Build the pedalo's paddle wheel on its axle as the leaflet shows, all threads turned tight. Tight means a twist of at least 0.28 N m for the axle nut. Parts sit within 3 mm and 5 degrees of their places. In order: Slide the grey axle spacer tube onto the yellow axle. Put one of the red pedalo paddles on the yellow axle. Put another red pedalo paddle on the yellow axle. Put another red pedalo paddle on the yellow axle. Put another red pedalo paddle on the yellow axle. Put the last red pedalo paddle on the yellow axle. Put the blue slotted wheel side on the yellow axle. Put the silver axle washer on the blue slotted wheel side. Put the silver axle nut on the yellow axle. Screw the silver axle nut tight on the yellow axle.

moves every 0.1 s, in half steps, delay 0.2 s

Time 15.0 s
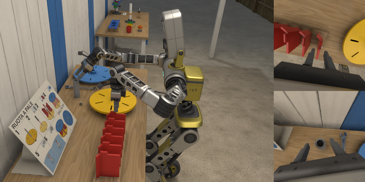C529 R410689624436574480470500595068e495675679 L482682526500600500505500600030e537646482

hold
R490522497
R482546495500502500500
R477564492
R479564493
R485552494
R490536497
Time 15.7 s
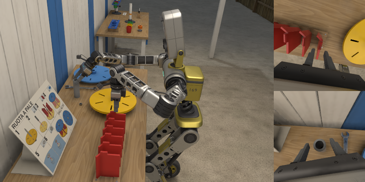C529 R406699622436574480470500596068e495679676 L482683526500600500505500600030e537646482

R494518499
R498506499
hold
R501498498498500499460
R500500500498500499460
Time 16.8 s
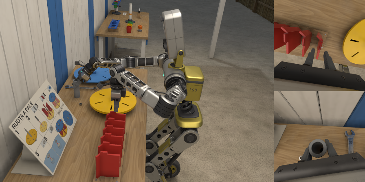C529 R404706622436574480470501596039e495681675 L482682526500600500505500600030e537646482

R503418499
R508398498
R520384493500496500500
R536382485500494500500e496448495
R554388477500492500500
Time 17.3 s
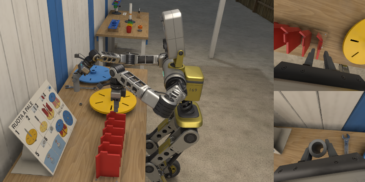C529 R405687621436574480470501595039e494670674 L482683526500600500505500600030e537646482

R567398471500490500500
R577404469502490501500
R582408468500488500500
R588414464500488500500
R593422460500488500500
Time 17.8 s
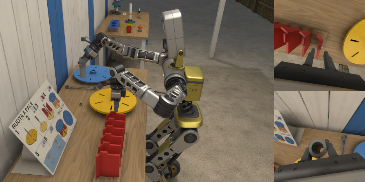C529 R422659614438574475462500592039e494658675 L482682526500600500505500600030e537646482

R601440458500488500500
R608456454498486499500
R606474458498488499500e504478500
R597488460501490498500e509466505
R583498466501492498500e510468510
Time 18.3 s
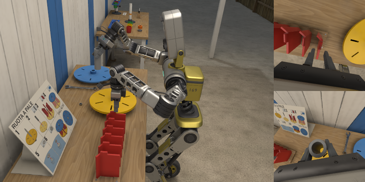C529 R449642604441574467451500587039e495649674 L482682526500600500505500600030e537646482

R568504472501492498500e510472508
R546518480e508482514
R527530488498496499500e504498514
R512534495
R503530499
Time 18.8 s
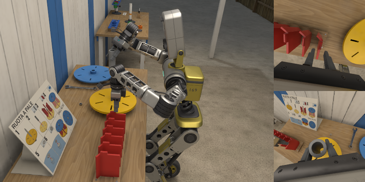C529 R467644596443574464446500584039e497644676 L482682526500600500505500600030e537646482

R500518500
hold
hold
hold
hold
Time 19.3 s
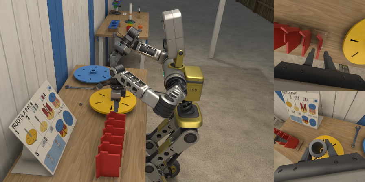C529 R468649596444574463445501584039e497646678 L482682526500600500505500600030e537646482

R501504498 L500518500
R502512497 L499536502e504504497
R500526496 L497554501
R500536500 L497560501
R499552502 L500558500
R500566500 L500548500
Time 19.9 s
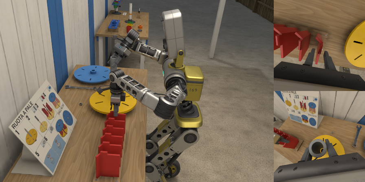C529 R468654596444574463445500584039e496649678 L482693526500600500505500600030e537648481

R500578500 L500536500
R500586500 L500526500
R500590500 L501514498
R501588498 L500504500
R501580498
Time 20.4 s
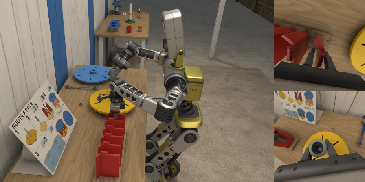C529 R468675596444574463445501584039e496662683 L482702526500600500505500600030e538651480

R501570498
R499554497
R500538500
R500520500
hold
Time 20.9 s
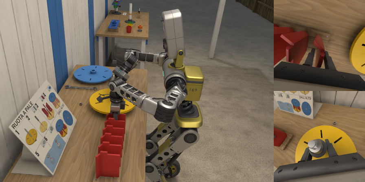C529 R468692596444574463445501584039e497672685 L482702526500600500505500600030e538651480

hold
L500500500500500500470
hold
hold
hold
hold
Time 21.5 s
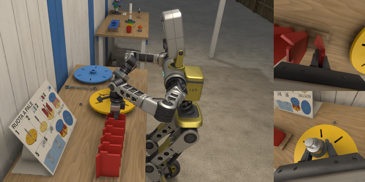C529 R468692596444574463445501584039e497672686 L482702526500600500505500600008e538651480

hold
R499502497500500500529
hold
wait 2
R506488506
R517472511
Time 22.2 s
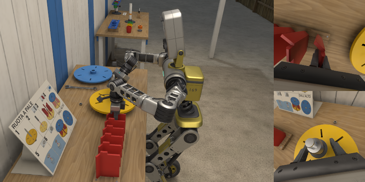C529 R468693595444574463445501584068e497672685 L482702526500600500505500600008e538651480

R528452520 L500488500
R538434526 L500464500
R539434533500502500506 L501440503500502500500
R528446541500506500500 L504428509500504500500
R504466555502512501500 L509432530500512500500e488466514
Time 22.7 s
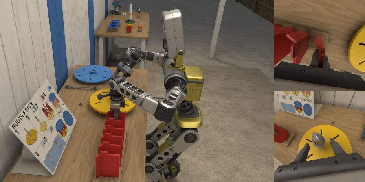C529 R476680601443574463446501584074e498665689 L482695526500600500505500600008e537649481

R478488572502518501500 L517450560500526500500e479458521
R457506590499524502500 L527468588498538499500e467454530
R445514607498530503500 L533478610498546499500e458450539
R440516616498532503500 L534486620500552500500e450450550
R440518617499534502500 L534492624503554499500e444450560
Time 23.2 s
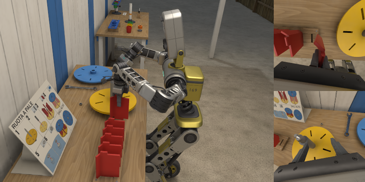C529 R469677622436573474462500593074e506665703 L487683544500600499531501595008e530638487

R438520616501534503500 L531498625501554498500e439452573
R438520616500534504500 L528500627501554498500e435456585
R440522617500534504500 L521500628503554499500e435464597
R440522617500534504500 L511500629502554501500e436472607
R441524618501532503500 L497502629502554501500e439484615
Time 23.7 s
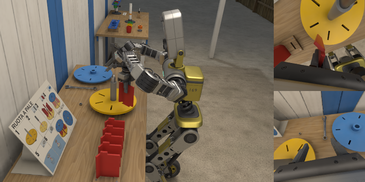C529 R453682654429571495493500600074e520670718 L495681578500600499573501568008e514626508

R441524618501532503500 L482500627503554499500e446496619
R443524615502534505500 L462500618503554499500e453508613
R444524613502534505500 L441500607502552501500
R449526604501530503500 L428500588502548501500
R455532589501526503500 L426500567502542501500
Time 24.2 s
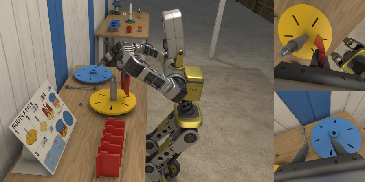C529 R435689689429568519526500596074e527672723 L487682612500600499598500520008e500625539

R467540564501520503500 L433508547502532501500
R481550538501512503500 L446520532502524501500
R490550517 L463530516499516502500
R497540505 L483532506
R500524500 L495524502
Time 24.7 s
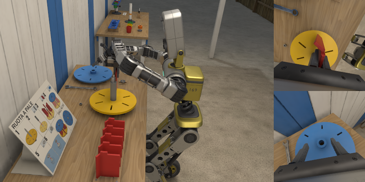C529 R429700701431567528538500592074e527676723 L474685622500600500600500496008e495633553

L498512499
R500502500
hold
hold
hold
L502502501
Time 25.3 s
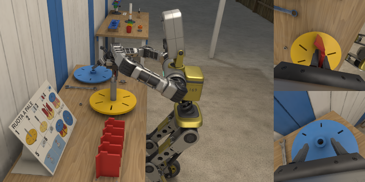C529 R429703701431567528538500592074e528677723 L473689622500600499600500496008e494634554

L503504502
L502512501
L500516500
L501518498
L501516498
L500510500
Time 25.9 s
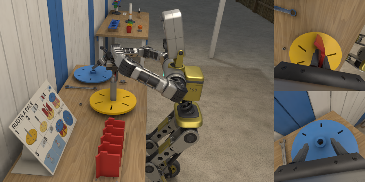C529 R429703701431567528538500592074e528677723 L474692623500600500600500496008e494636553

L500504500
hold
hold
R500500500 L500502500500500500522
hold
hold
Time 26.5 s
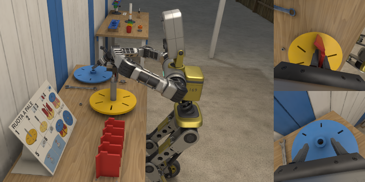C529 R429703701431567528538500592074e528677723 L474693622500600500600500496019e494636553

hold
L500488500
L500466500
L500438500
L500412500
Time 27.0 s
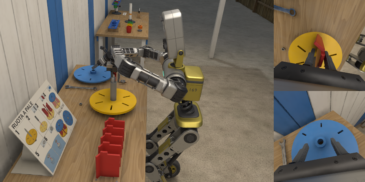C529 R429703701431567528538500592074e528677723 L474689622500600500600500496030e494635553

L501402498
L501404494500498500500e525458509
L501420478500492500500e522462494
L503442454500482500500e517472466
L505466425500470500500e513480432
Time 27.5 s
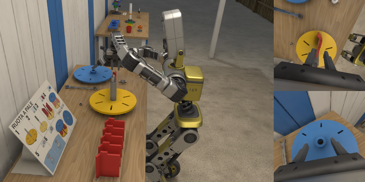C529 R429703701431567528538500592074e528677723 L474667620499600500600501499030e499625554

L506486398501458498500e515486403
L506498382501452498500
L508502374500450500500
L510504375498450499500
L510508375498450499500
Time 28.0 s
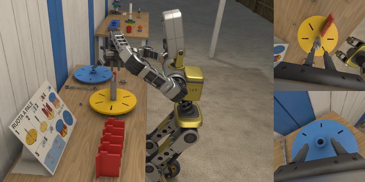C529 R429703701431567528538500592074e528677723 L475662593500600501593500536030e505622528

L508512374498450499500e551516400
L508514374500450500500
L510514375500450500500
L508516374498450499500
L507516376498448499500
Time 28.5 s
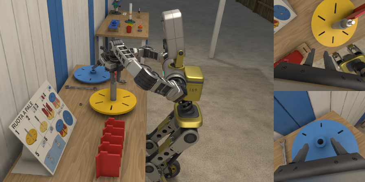C529 R429703701431567528538500592074e528677723 L478666556499600501563500578030e518628501

L507514376498448499500e560540437
L509514377498452499500e560540446
L509514381500454500500e555542455
Re499490502 L506518394500458500500
L504522411498464499500
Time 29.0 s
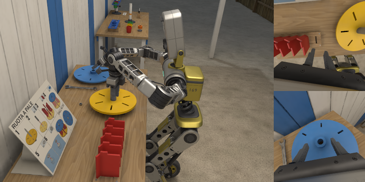C529 R429703701431567528538500592074e528678723 L480670526500600501526499597030e534640485

L502532435498474499500
L501546462498484499500
L501548482
L500540496
L500524500
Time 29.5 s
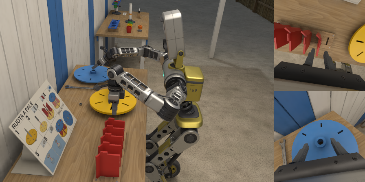C529 R429703701431567528538500592074e528676723 L481679511500600500505500600030e541649479

L500510500
hold
hold
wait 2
L499518502
L499536502499498502500
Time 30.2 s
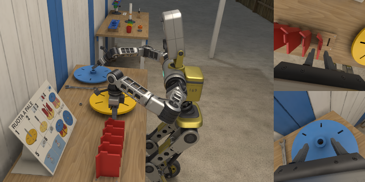C529 R429703701431567528538500592074e528676723 L481683511500600500505500600030e542651479

L499552502
L499560502
L500558500
L500548500
L500536500
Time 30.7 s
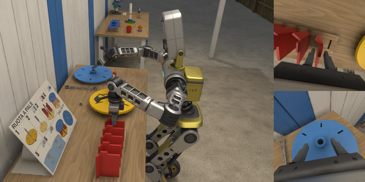C529 R429703701431567528538500592074e528676723 L481696511500600500504500600030e543656478

L500524500
L500512500
hold
hold
L500500500502500501470
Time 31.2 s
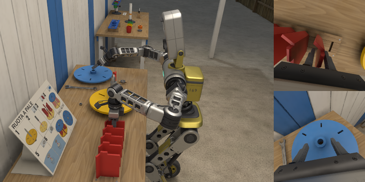C529 R429703701431567528538500592074e528676723 L481702511500600500504500600030e544657477

hold
hold
hold
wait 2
L500476500e496486503
L499452502e493476505
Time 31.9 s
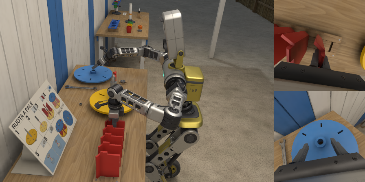C529 R429703701431567528538500592074e528676723 L481702511499600500504500600008e544658477

L497434505
L497430514498504499500
L488440539498510499500
L479460566500516500500
L471474594500524500500
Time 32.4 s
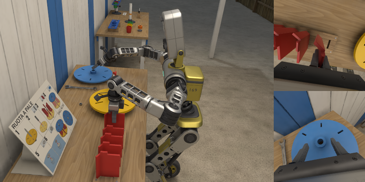C529 R429703701431567528538500592074e528676723 L480687513499600500506500600008e540650480

L464480610500528500500
L457488618500528500500e422448562
L454494621502526501500e424450572
L452498620502524501500
L452498620502520501500
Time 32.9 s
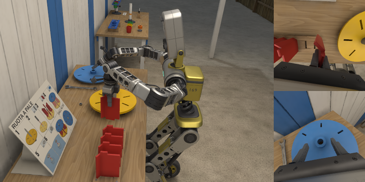C529 R429703701431567528538500592074e528676723 L471682541500600499529501596008e521636494

L450500619500518500500
L450500619500518500500
L451500621502516501500e444488609
L455500622502512501500
L464498619501510503500
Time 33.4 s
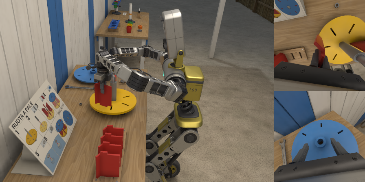C529 R429703701431567528538500592074e528676723 L458682573501600500546500589008e502631521

L474500613501508503500
L487500602499506502500
L498502586500504500500
L504512564
L504526543
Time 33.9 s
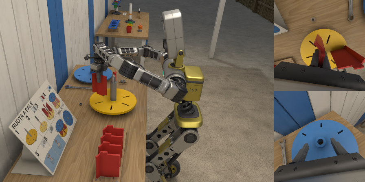C529 R429703701431567528538500592074e528676723 L451682603500600499553500585008e495633548

L502530522
L501528507
L500516500
hold
L500500500
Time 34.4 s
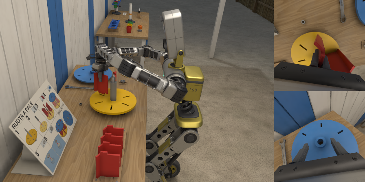C529 R429703701431567528538500592074e528676723 L452688612500600500553500585008e494636553

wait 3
L500502500
L500506500
L500512500
L500516500
L502520501
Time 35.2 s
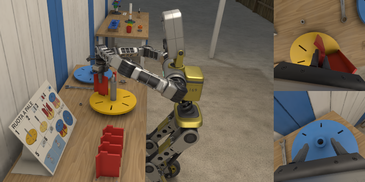C529 R429703701431567528538500592074e528676723 L452690612500600500553500585008e493636552

L500520500
hold
hold
hold
L500504500500502500522
hold
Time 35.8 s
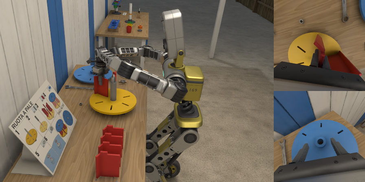C529 R429703701431567528538500592074e528676723 L452693612500600500553500585008e493638552

L500502500500500500500
hold
L500486500
L500464500
L500434500
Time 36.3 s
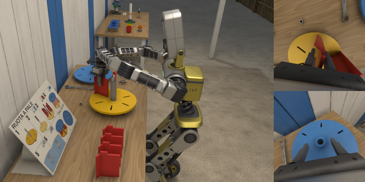C529 R429703701431567528538500592074e528676723 L452694612500600500554500584030e493638552

L500408500
L502398497
L503402490500498500500
L508420473500496500500
L514446446500494500500e516464459
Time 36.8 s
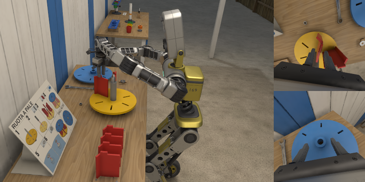C529 R429703701431567528538500592074e528676723 L452672611500600500554500584030e497629555

L519472417498490499500
L523490392500486500500
L529498377500484500500
L531502371500484500500
L531506373499484497500
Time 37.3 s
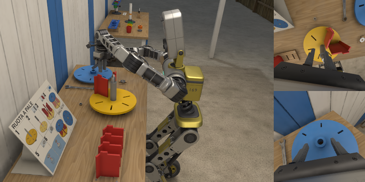C529 R429703701431567528538500592074e528676723 L457662591499600500546500589030e503623532

L530508372499482497500
L530512372498482499500
L531514373500484500500e561524406
L531514373500484500500
L530514372498484499500
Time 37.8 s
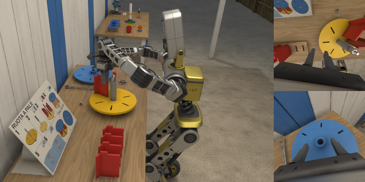C529 R429703701431567528538500592074e528676723 L466664556499600500531500595030e516628503

L530516372498484499500
L531516373498484499500
L530514375498484499500
L528514379498484499500e557542459
L526516391500486500500e552536467
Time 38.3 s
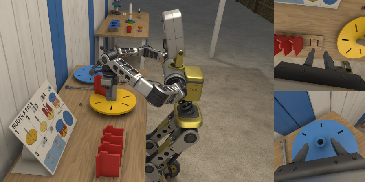C529 R429703701431567528538500592074e528676723 L475669519499600500515500599030e533641485

L522520407500488500500e541536475
L515530431498492499500
L510546457498494499500
L504550480
L502542492
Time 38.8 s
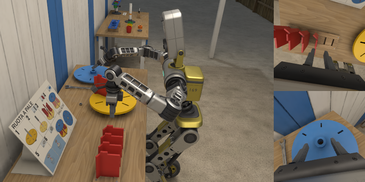C529 R429703701431567528538500592074e528676723 L480675497500600500506500600030e544651478

L498526499
hold
L499502502
hold
hold
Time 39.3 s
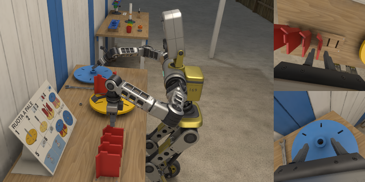C529 R429703701431567528538500592074e528676723 L480683496500600500505500600030e545654477

hold
L500516500
L500536500
L500554500
L500560500
L502556501
